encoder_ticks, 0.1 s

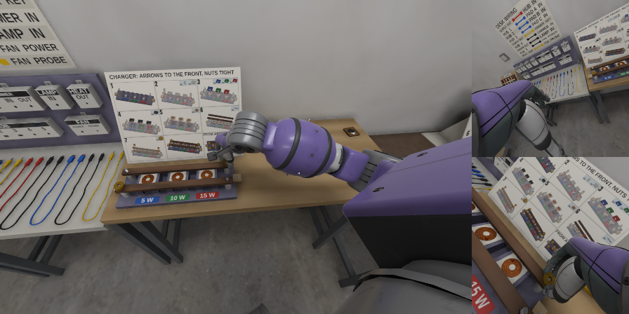R joints 50 48 -37 125 25 -87 56, 472 -206 71, 0 0 -100, 99 -13 0, 18, tips 11 30 124, 24 62 125, 7 64 125, -10 42 56. L joints 125 116 -46 138 112 -95 27, 240 360 378, 0 0 -100, -100 0 0, 96, tips 15 12 123, 21 -106 124, 4 -106 125, -13 -107 122. Torso joints 443. Base. Head -32 49. Camera 148 -41 504, 56 -35 -75, -53 -85 0
2613,2594,1632,3472,2332,1057,2680,18,11,30,124,24,62,125,7,64,125,-10,42,56,3476,3365,1521,3618,3323,972,2360,96,15,12,123,21,-106,124,4,-106,125,-13,-107,122,443,0,0,2048,1687,2602

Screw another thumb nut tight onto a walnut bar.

2621,2547,1626,3467,2269,965,2764,2,22,61,112,22,50,120,5,50,119,-10,43,56,3476,3364,1522,3619,3323,972,2361,96,15,12,123,21,-106,124,4,-106,125,-13,-107,122,443,0,0,2048,1688,2601
